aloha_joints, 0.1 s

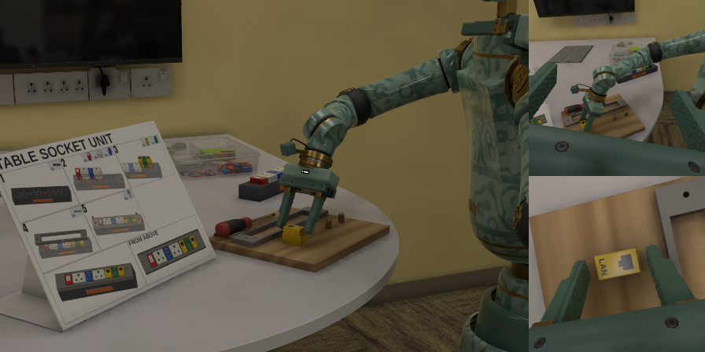R joints 81 10 -85 89 -146 73 6, 540 99 57, 30 43 -85, 82 -58 -1, 56. L joints 33 47 79 140 -77 117 -42, 221 307 445, 53 -85 -7, -82 -49 -30, 110. Torso joints 229. Base. Camera 608 1715 545, 0 -97 -23, -100 0 0
[0.581, 0.813, 1.377, 2.439, -1.339, 2.040, -0.734, 1.00, 1.408, 0.173, -1.477, 1.553, -2.540, 1.274, 0.109, 0.51, 0.229, 0.000, 0.000, 0.000]

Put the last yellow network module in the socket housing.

[0.581, 0.813, 1.377, 2.439, -1.339, 2.040, -0.734, 1.00, 1.409, 0.172, -1.476, 1.551, -2.537, 1.275, 0.108, 0.14, 0.229, 0.000, 0.000, 0.000]
